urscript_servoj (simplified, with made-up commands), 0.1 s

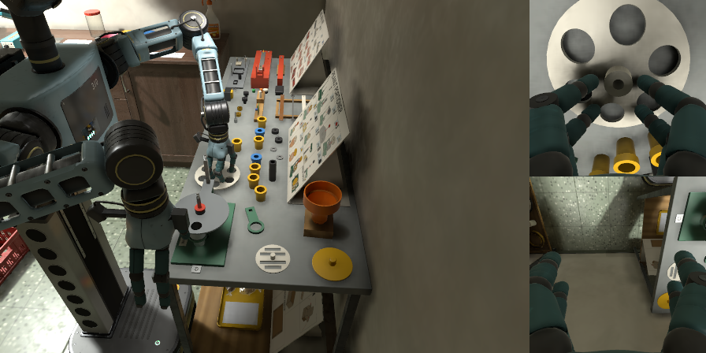R joints -15 106 30 106 -71 99 114, 404 -401 1147, 0 0 -100, 0 100 0, 112, tips 19 -66 131, 19 66 131, -19 66 131, -19 -66 131. L joints 103 41 -127 117 -94 61 141, 394 152 891, 0 0 -100, 38 92 0, 38, tips 19 27 131, 19 -27 131, -19 -28 131, -19 28 131. Torso joints 741. Base. Camera 588 -749 1631, -5 77 -64, 100 6 0
right: servoj([-0.2581, 1.8542, 0.5277, 1.8467, -1.2340, 1.7333, 1.9875])
right: rq_move(0)
right: set_thumb([0.019, -0.066, 0.131])
right: set_index([0.019, 0.066, 0.131])
right: set_middle([-0.019, 0.066, 0.131])
right: set_ring([-0.019, -0.066, 0.131])
left: servoj([1.7968, 0.7150, -2.2083, 2.0382, -1.6361, 1.0580, 2.4649])
left: rq_move(168)
left: set_thumb([0.019, 0.027, 0.131])
left: set_index([0.019, -0.027, 0.131])
left: set_middle([-0.019, -0.028, 0.131])
left: set_ring([-0.019, 0.028, 0.131])
set_torso([0.741])
set_base([0.000, 0.000, 0.0000])

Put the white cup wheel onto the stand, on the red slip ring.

left: servoj([1.7964, 0.7168, -2.2094, 2.0396, -1.6389, 1.0563, 2.4659])
left: rq_move(203)
left: set_thumb([0.019, 0.018, 0.131])
left: set_index([0.019, -0.017, 0.131])
left: set_middle([-0.019, -0.018, 0.131])
left: set_ring([-0.019, 0.018, 0.131])
set_base([0.000, 0.000, 0.0002])
